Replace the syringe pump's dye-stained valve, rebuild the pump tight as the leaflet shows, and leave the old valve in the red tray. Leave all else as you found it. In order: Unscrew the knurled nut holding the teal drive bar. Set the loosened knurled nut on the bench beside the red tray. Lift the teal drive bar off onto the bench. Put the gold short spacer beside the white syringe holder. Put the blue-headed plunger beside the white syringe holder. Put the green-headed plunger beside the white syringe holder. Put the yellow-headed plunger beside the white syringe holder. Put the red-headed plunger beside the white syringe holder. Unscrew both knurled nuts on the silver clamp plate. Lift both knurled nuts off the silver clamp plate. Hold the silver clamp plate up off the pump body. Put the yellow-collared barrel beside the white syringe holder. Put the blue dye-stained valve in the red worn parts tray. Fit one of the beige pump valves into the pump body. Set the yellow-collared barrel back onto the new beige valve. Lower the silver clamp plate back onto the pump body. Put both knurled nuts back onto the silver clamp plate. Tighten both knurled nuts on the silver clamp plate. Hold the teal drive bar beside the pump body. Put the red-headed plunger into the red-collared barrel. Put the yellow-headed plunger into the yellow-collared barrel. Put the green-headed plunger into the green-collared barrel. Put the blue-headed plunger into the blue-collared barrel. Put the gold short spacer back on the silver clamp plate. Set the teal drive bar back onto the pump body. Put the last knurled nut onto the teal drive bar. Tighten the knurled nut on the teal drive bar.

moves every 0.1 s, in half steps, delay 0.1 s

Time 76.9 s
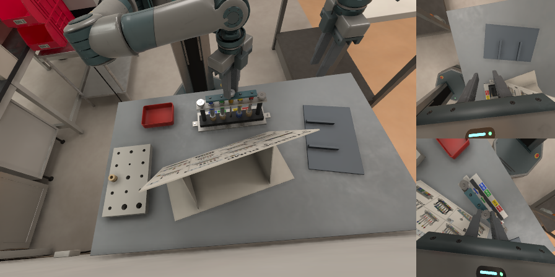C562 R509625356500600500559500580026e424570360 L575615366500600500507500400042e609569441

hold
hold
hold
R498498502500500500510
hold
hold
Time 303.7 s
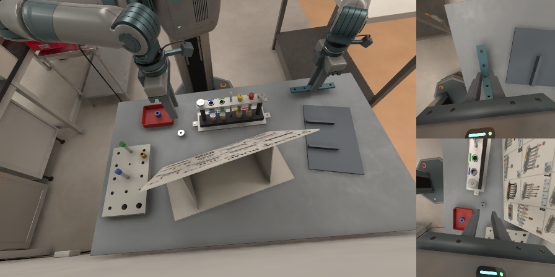C562 R458622338500600500507500400034e378555370 L592659385500600501507501400023e625591463

R364510459e406532525
R364510459e411532528
R364510459e417530531
R364508459
R368512460
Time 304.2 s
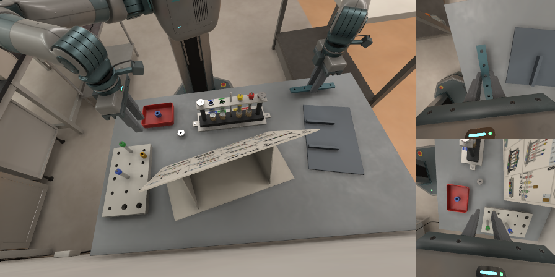C562 R430624329500600500507500400034e359562377 L592659385500600501507501400023e625591463

R388526466
R411540474
R444546484
R471542492
R490530499
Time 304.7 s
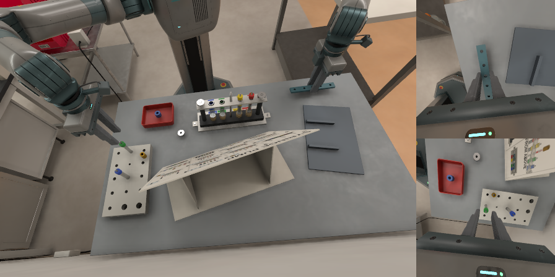C562 R412632324500600501507501400034e349569381 L592659385500600501507501400023e625591463

R498518502
R498506502498500500500
hold
hold
hold
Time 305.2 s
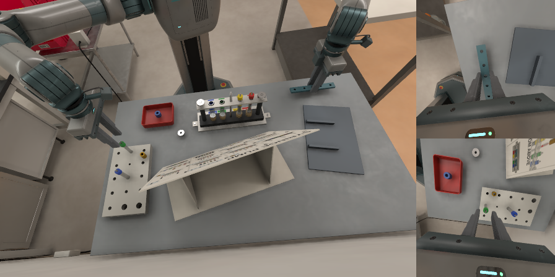C562 R412634323500600500507500400034e349570381 L592659385500600501507501400023e625591463

hold
hold
R502498502
R504498503
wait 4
R500514502
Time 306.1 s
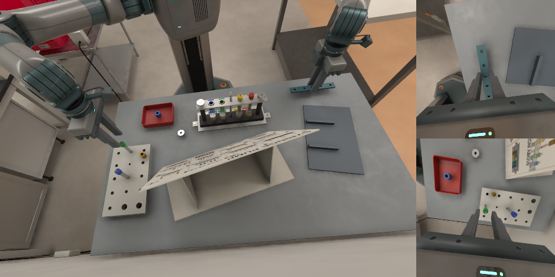C562 R413634324500600500507500400034e349570380 L592659385500600501507501400023e625591463

R500532502
R500546502e503512494
R500548502
R500534502
R500520502
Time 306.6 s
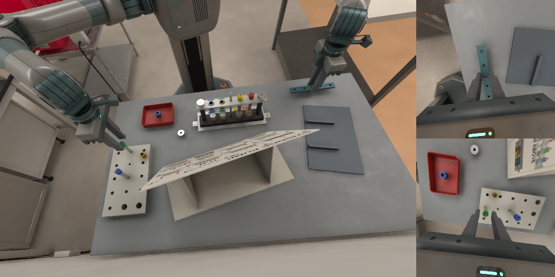C562 R413642323500600500507500400034e349572380 L592659385500600501507501400023e625591463

hold
hold
hold
R500498502500500500466
hold
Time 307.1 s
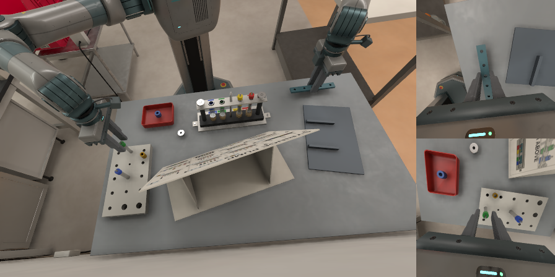C562 R413643323500600500507500400018e348573380 L592659385500600501507501400023e625591463

hold
hold
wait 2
R500488502
R500478502
R500462502
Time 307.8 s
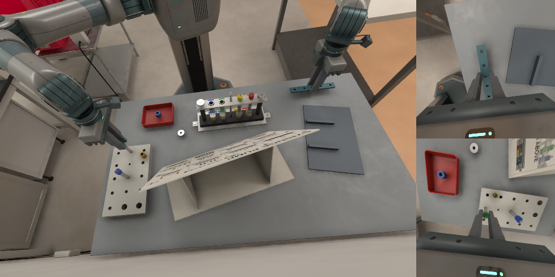C562 R413641323500600500507500400016e349572380 L592659385500600501507501400023e625591463

R501448504
R513430508
R530418514
R561422525
R588434534e557452480
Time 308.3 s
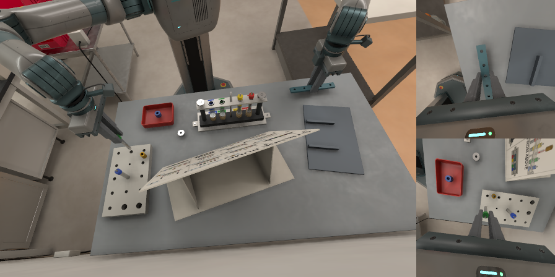C562 R419627326500600500507500400016e351567380 L592659385500600501507501400023e625591463

R609446543
R617452546
R620456549
R620456549e584458473
R621456547e588456478
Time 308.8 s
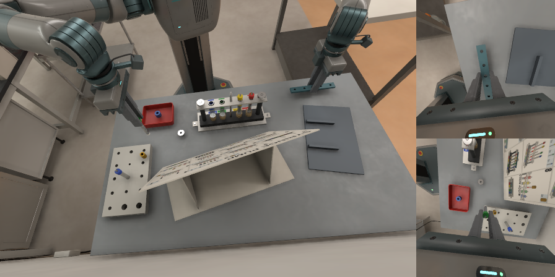C562 R441619334499600500507500400016e366557375 L592659385500600501507501400023e625591463

R620456549e594456481
R621458547e597458483
R621458547
R621458547
R618458549
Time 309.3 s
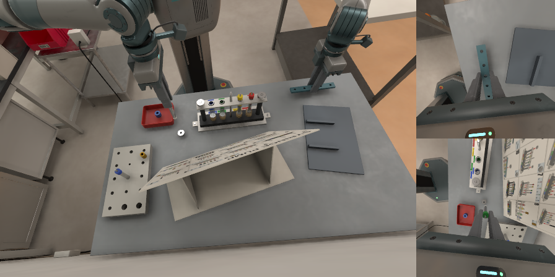C562 R468609344499600500507500400016e386548371 L592659385500600501507501400023e625591463

R620464549
R620470549e613470501
R620478549
R617484546
R595504539
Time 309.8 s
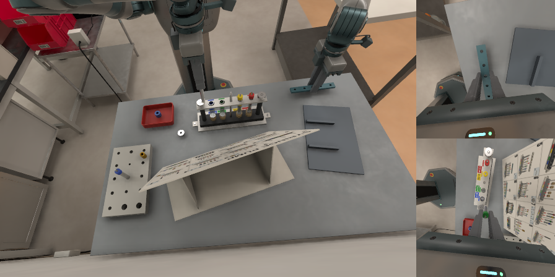C562 R494604353499600500507500400016e409542372 L592659385500600501507501400023e625591463

R571526528
R540538518
R519536509
R505526505
R500516502
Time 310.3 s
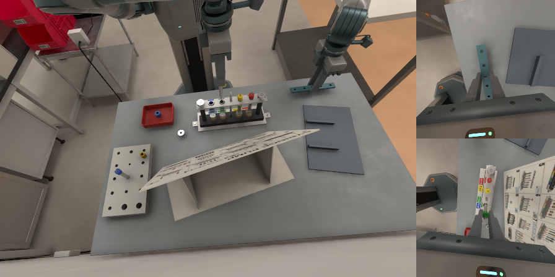C562 R501611356500600500507500400016e417544371 L592659385500600501507501400023e625591463

hold
hold
hold
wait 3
R494498501
hold
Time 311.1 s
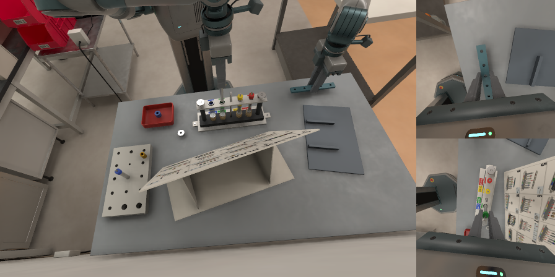C562 R501612356500600500507500400016e417545370 L592659385500600501507501400023e625591463

hold
hold
hold
R498506502
R498514502
R496516501
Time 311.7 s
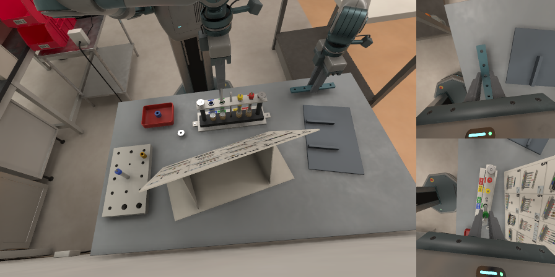C562 R501613356500600500507500400016e417545370 L592659385500600501507501400023e625591463

R496510501
hold
hold
R497500504
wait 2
R498498502
